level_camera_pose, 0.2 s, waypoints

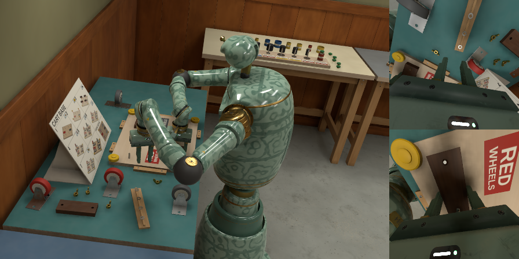R 41 1038 1554, 0 100 -1, -100 0 6, 55. L -86 915 1305, 0 100 0, -95 1 -30, 31. Base. Camera 1073, 6 50 86, 99 -12 0
R510760638500600499400500506055 L479729576500600500405501470031 B500500500

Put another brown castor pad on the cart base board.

R510760639500600499400500507068 L478729576500600500405500470031 B500500499
